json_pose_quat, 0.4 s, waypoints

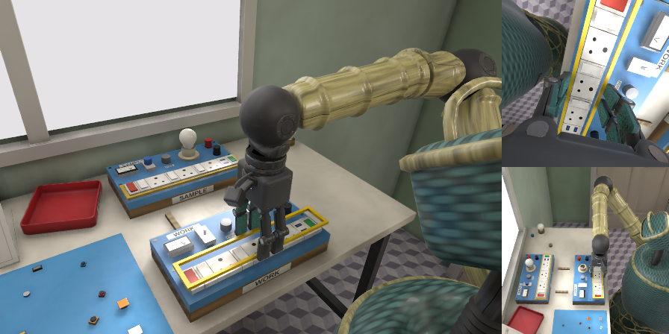R 344 149 86, 1 0 -100, 96 27 1, 57. Camera -81 334 509, 80 -30 -52, -32 -94 5
{"arm": {"position": [0.344, 0.149, 0.086], "rotation": [0.003, 0.605, 0.796, 0.002], "gripper": 0.057}}

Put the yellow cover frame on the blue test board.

{"arm": {"position": [0.340, 0.144, 0.080], "rotation": [0.029, 0.604, 0.795, 0.050], "gripper": 0.048}}
